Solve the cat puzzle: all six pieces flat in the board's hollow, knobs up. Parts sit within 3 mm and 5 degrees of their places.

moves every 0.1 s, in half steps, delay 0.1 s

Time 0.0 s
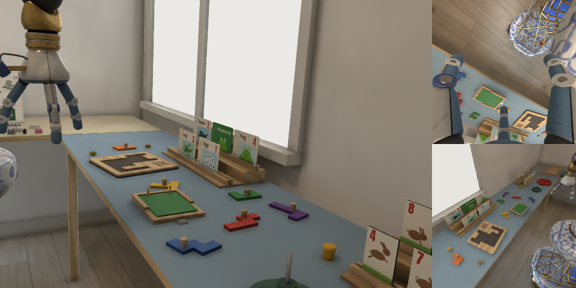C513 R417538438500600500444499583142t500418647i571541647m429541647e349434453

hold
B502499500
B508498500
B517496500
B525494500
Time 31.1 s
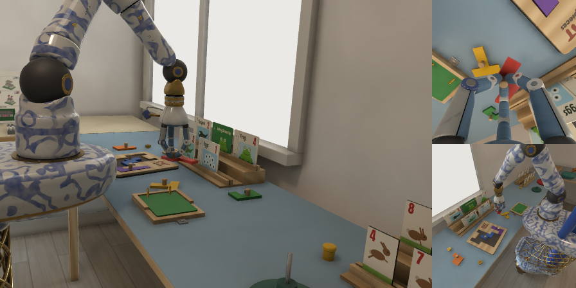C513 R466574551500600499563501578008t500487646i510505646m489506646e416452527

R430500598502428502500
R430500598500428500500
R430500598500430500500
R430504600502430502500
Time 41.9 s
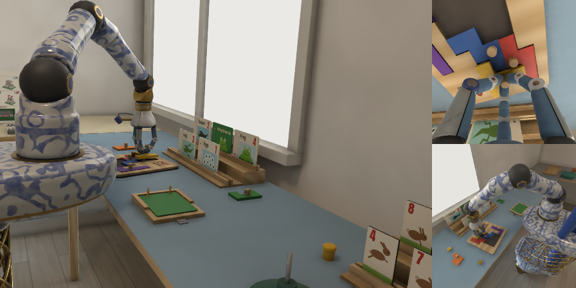C513 R435586606500600500518500598008t500489646i511507646m490506646e402476549

R504508494502502502500
R502508496502502502500
R500506498
R500508500
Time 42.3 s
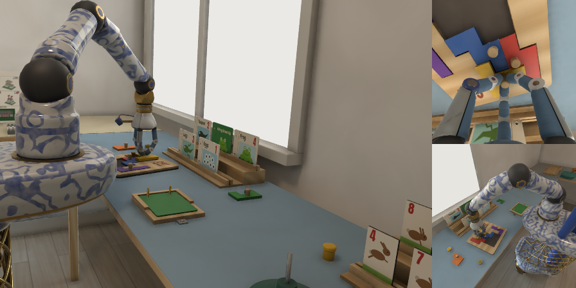C513 R435588605499600501519499598008t500489646i511507646m490506646e403476549

R500510500
R500512500
R500514500
R500500500
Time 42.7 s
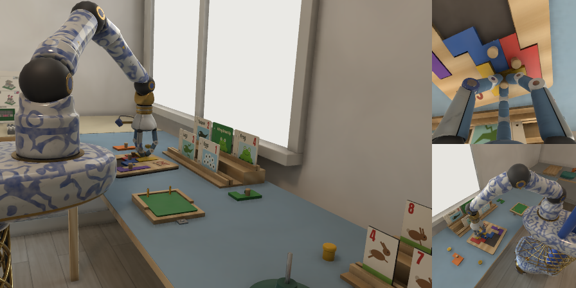C513 R435589605499600501519499598008t500489646i511506645m489506646e403476550

Ri486493492m516492490
hold
hold
hold
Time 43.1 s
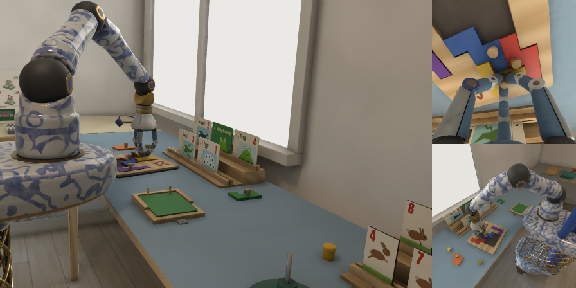C513 R435589605499600501519499598008t500489646i511506645m489506646e403476550

hold
R500498500
R500494500
R502492500
R502492500
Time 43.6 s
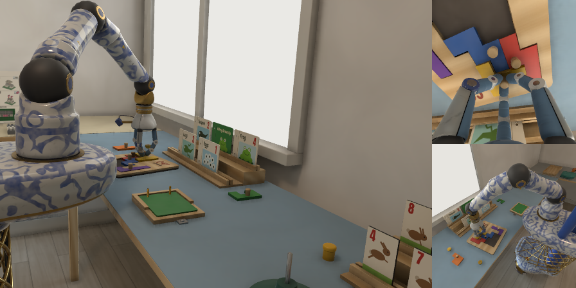C513 R435588605499600501519499598008t500489646i511507645m489506646e403476549

R500496500
hold
hold
hold
R500500500498500498500
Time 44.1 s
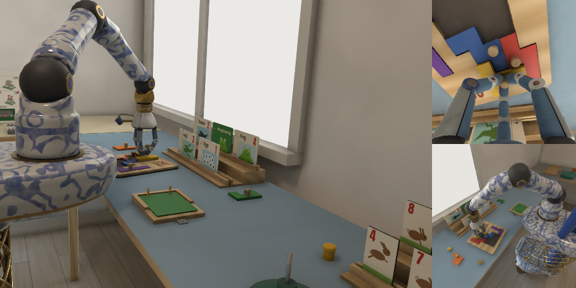C513 R435587605499600501519499598008t500489646i511507645m489506646e403475549

R498500502494498492500
R496502504494498492500
R498504504
R500508500498500498500
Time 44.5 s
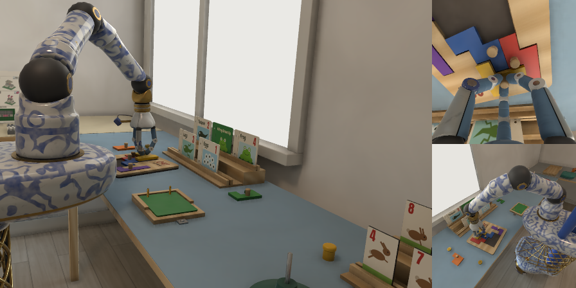C513 R435588606503600498518502598008t500489646i511507645m489506646e401477550

R500510500
R500510500
R500510500i486492493
hold
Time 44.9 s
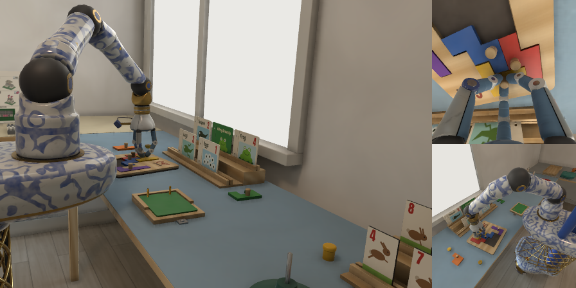C513 R435590606504600497518502598008t500489646i511507645m489506646e400479551

R500502500
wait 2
R500500500t500506497i493496496m509496495
R500498500t500499500i499500500m501500500
Ri501500500m499500500
R500496500t500499500i501501500m499501500
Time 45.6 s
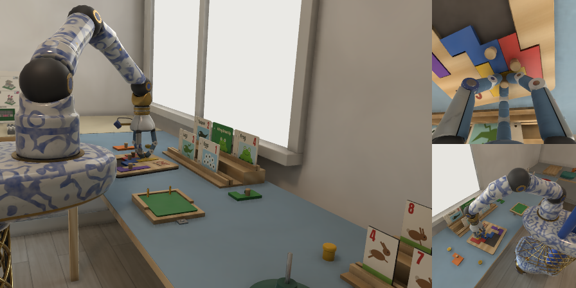C513 R435590606504600497518502598010t500487646i512507646m488506647e400479551

Rt500498500i502501500m499501500
Rt500498500i502501500m498501500
R500498500t500493500i505503500m495503500
Rm495503500
